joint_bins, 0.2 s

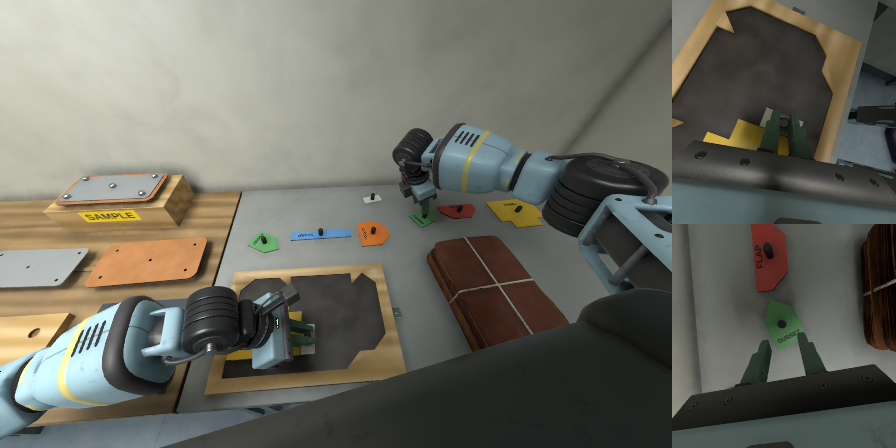R joints 104 39 -93 70 -113 90 123, 605 -383 67, 2 -38 -93, -100 -1 -1, 38. L joints 75 36 -81 125 -120 60 -7, 337 2 35, 0 -58 -82, -100 0 0, 13. Torso joints 434. Base. Head -14 48. Camera 176 -19 542, 65 -16 -74, -24 -97 0

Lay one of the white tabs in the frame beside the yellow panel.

127 129 128 127 128 127 127 87 128 128 128 128 128 128 128 62 128 128 128 128 128 128
